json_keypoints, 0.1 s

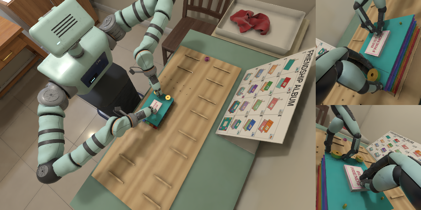R 510 -24 866, 0 48 -88, 62 69 38, 0, tips 12 35 104, 19 42 105, 3 40 104. L 475 79 858, -1 0 -100, -89 46 1, 30, tips 15 -16 105, 18 -60 105, 4 -58 105. Base. Camera 739 -165 1551, -29 24 -93, 84 53 -13
{"right": {"points": [510.3, -81.1, 971.1, 504.3, -30.4, 862.0, 516.7, -16.7, 869.5], "thumb": [12.1, 35.3, 103.6], "index": [18.7, 42.1, 105.2], "middle": [3.4, 40.3, 104.1]}, "left": {"points": [476.2, 78.8, 978.0, 452.5, 90.6, 858.4, 496.7, 67.6, 857.7], "thumb": [14.8, -16.4, 105.4], "index": [17.7, -59.7, 105.1], "middle": [3.7, -58.1, 105.2]}, "base": [0.0, 0.0, 0.000]}

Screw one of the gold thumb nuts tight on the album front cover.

{"right": {"points": [510.7, -81.4, 968.9, 504.3, -30.9, 859.8, 516.8, -17.2, 867.3], "thumb": [12.4, 37.7, 102.3], "index": [17.8, 39.1, 104.3], "middle": [3.2, 39.7, 104.5]}, "left": {"points": [475.6, 77.9, 978.9, 457.9, 84.9, 858.8, 494.5, 71.9, 859.0], "thumb": [12.7, -25.1, 104.3], "index": [17.7, -55.8, 105.1], "middle": [3.7, -53.3, 105.2]}, "base": [0.2, -0.1, 0.000]}
